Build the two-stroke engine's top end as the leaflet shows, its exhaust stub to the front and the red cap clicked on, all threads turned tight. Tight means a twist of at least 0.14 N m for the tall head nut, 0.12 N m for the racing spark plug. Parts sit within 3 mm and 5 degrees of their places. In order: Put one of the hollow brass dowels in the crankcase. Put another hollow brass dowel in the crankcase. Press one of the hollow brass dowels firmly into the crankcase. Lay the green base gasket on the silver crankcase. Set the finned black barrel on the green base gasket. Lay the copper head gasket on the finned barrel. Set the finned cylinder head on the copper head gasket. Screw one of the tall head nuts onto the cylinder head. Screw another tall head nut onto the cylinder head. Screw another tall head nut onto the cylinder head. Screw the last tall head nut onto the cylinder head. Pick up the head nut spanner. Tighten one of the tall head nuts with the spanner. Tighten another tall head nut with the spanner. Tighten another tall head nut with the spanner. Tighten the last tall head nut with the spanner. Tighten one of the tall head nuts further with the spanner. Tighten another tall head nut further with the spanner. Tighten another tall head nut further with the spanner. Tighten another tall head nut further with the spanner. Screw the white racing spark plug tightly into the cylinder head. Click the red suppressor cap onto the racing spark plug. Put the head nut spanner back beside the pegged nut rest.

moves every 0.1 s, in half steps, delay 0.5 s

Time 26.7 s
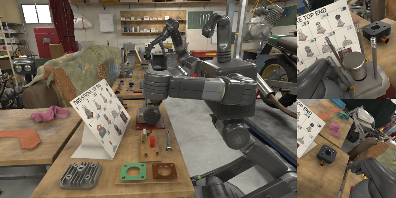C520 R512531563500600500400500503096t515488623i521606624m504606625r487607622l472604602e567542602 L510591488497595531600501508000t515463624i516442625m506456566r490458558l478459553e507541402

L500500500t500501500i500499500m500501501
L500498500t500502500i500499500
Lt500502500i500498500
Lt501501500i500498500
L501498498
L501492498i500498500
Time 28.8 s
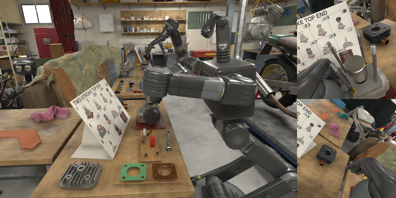C520 R512531564500600500400500503096t515488623i521606624m504606625r487607622l472604602e566542602 L510588488497595530600500508000t515464625i516443626m506457574r491460566l479461559e507539402

Li503518492m500500497r500500497l501499497
Lm500500497r500500497
Lm500500497r500500497l500500498
Lm500500497r500500497l500500498
hold
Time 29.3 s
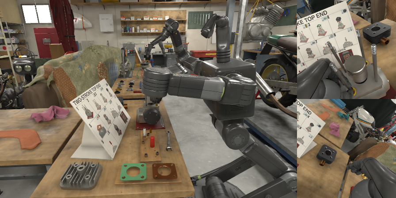C520 R512531564500600500400500503096t515488623i521606624m504606625r487607622l472604602e566542602 L510588488497595530600500508000t515463624i517446625m506457572r490460564l479461557e507539402

Li497512494m500500497r500499497l500499498
hold
L497500493
L497506493m500499498r499499499l500499499
L497512493
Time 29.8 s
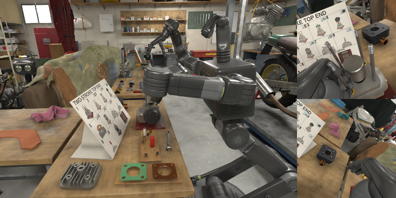C520 R512531564500600500400500503096t515488623i521606624m504606625r487607622l472604602e566542602 L511588489498595530600500508000t512460623i523451624m506457567r490460559l479460554e507539403

L497516493
L496518492t504485494m500499499r500498499
hold
hold
hold
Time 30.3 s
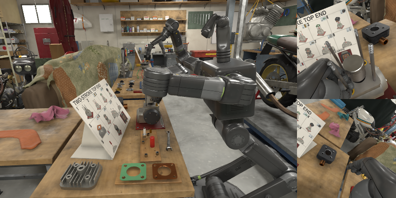C520 R512531564500600500400500503096t515488623i521606624m504606625r487607622l472604602e566542602 L511589489497595531600500507000t512459623i523452624m506456564r490459557l478459552e507539403

L494504491t500493498i497505498
L494496491t499500500i500500501
L494496491t500501500i501499500
L495498489t500501499i501499499
Lt500500499i501499499
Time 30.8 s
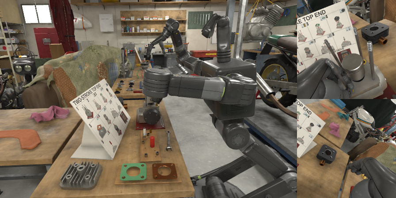C520 R513531564500600500400500503096t515488623i521606624m504606625r487607622l472604602e566542602 L511589489497595531600500507000t515459623i523453623m506455562r490457556l478458551e507540403

Lt499501500i500497500m500500501r500500501
Lt500504500i497492501m500501505r500500503l500502504
Lt500506501i494490501m500501506r500502506l500501503
Lt500506501i492490501m500500506r500504505l501502504
L502500497t500499501i494499501m500501508r500502507l501501506
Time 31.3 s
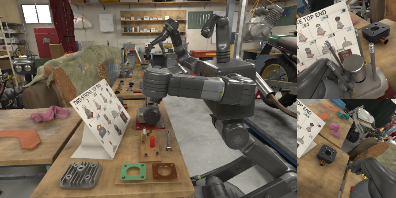C520 R512531564500600500400500503096t515488623i521606624m504606625r487607622l472604602e566542602 L510589489498595530600500508000t515463623i524449624m506455562r490457556l478458551e507540403

Lt500494500i497503500
Li500506500l500500503
Lt500494500i501506500
Lt500499500i500503500
Lt501492497i501508497m500500499r500500499l500500499
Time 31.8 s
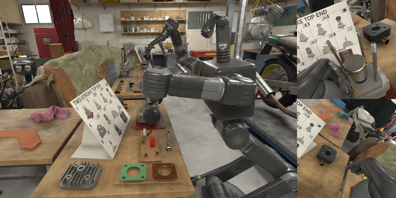C520 R512531563500600500400500503096t515488623i521606624m504606625r487607622l472604602e566542602 L510589488497595530600500508008t515469624i517437625m506456569r490460562l479461556e507540402

Lt502485494i502514494m500500497r500500497l501500497
Lt503480492i504518492
Lt503482493i503517493m500500497r500500497l501499497
Lt503489496i501509496m500500497r500500497
R501498498 Lt505490497i500511496m500500497r500500497l500500498
Lt505492498i502510496m500500497r500500497l500500498
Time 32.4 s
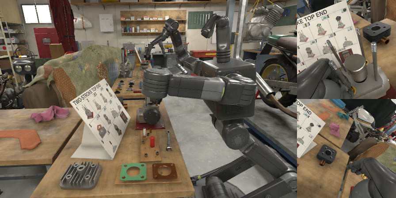C520 R512531564500600500400500503096t515488623i521606624m504606625r487607622l472604602e566542602 L510589488497595530600500508000t514465625i516442626m506457574r490460566l479461560e507540402

hold
Lt505491497i502511496m500500497r500499498l500499498
Lt505489496i502512495m500500497r500499498
Li502514494l500499498
Lt505488495m500499498r500499498
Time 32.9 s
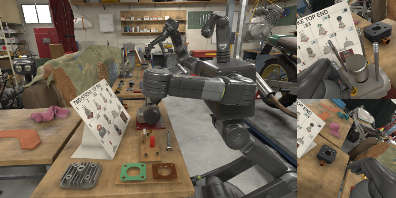C520 R512531563500600500400500503096t515488623i521606624m504606625r487607622l472604602e566543602 L510589487497595530600500508000t512457622i517447624m506457569r490460561l479460555e507539402

hold
hold
L504508505m500499499r499499499l500499499
L504512505
L504518508
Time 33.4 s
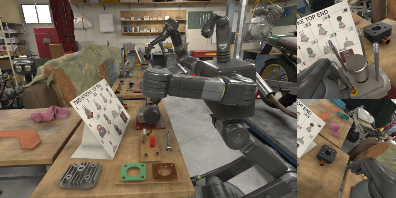C520 R512531563500600500400500503096t515488623i521606624m504606625r487607622l472604602e566543602 L510589487497595530600500508000t512457622i518447624m506456565r490459557l478459552e507539402

L504522508
Lt505498500i500508497
Lt504503502i499505498m500501501r500500501l501501501
Lt506503502i500506497
Lt506502502i501508497m500501502r500500501l501501501
Lt507501501i502510496m500500501l500500501
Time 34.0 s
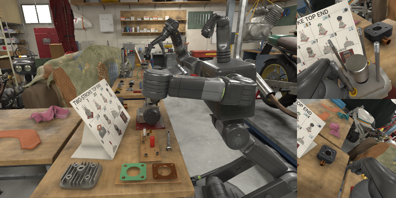C520 R512531563500600500400500503096t515488623i521606624m504606625r487607622l472604602e566543602 L509590487496595530600501509000t512450619i518450623m506455563r490458556l478458551e507540402

L512500501t507503502i501508497m500500501r500500501
L510498500t506511504i500500499m500501504r500502503l501501503
L509496497t505520505i498491501m500501505r500502507l500501503
Lt506523506i498488502m500500508r500500505l501502506
Li498490501m500500506r500500503
L503498502t506513502i499495500r500500502
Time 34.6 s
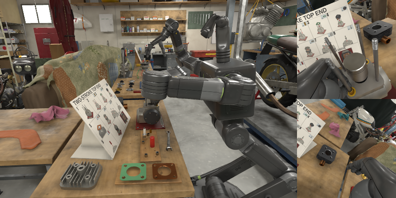C520 R512531564500600500400500503096t515488623i521606624m504606625r487607622l472604602e566542602 L509592488497595530600501509000t510448619i517448624m506456564r490458557l478459552e507541403

Lt501504500r500500502
Lt500501500r500500502l500500501
L501492491t499498500
L504484483
L504472466
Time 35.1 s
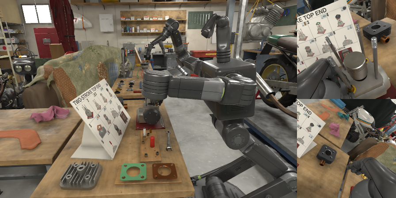C520 R512531564500600500400500503096t515488623i521606624m504606625r487607622l472604602e566542602 L510591488497595530600500508009t515470624i515437625m506456573r490459564l479461559e507541402

L506466446e514478444
L508464432e519478430
L508466432e523478431
L507476451
L503486475
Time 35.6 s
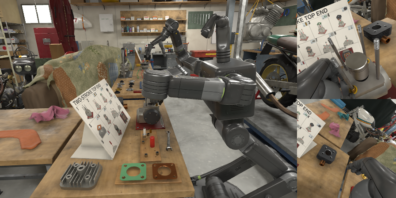C520 R512531564500600500400500503096t515488623i521606624m504606625r487607622l472604602e566542602 L510590486497595530600500508010t515471624i515436625m506457574r490460566l479461560e507541401

L503496492
hold
hold
L496510492500514500500t500502500i500498500
L490524486500528500500
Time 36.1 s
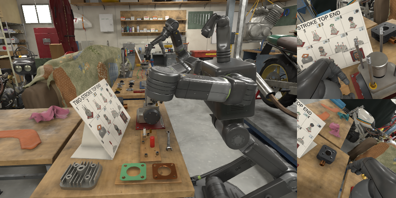C520 R512531563500600500400500503096t515488623i521606624m504606625r487607622l472604602e566542602 L511583473497595530600500508010t515471624i515436625m506457574r490460566l479461560e511536387

L481542478501546498500
L478552475501558498500
L473560472503568499500
L473564472502572501500e553544415
L473562472502572501500
